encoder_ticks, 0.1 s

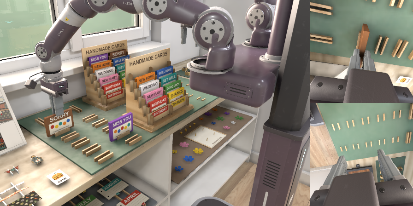R joints 9 14 22 107 0 37 -100, 411 -243 1021, 0 0 -100, 100 1 0, 70. L joints 27 67 6 63 0 44 -116, 528 424 858, 0 0 -100, -100 0 0, 11. Torso joints 752. Base. Camera -298 857 1289, 59 -69 -42, -76 -65 1
2151,2209,2293,3262,2053,2473,914,70,2351,2806,2115,2768,2046,2550,724,11,752,0,0,2048

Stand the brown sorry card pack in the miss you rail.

2151,2208,2293,3263,2053,2472,913,70,2351,2757,2109,2792,2047,2581,724,0,752,0,0,2048
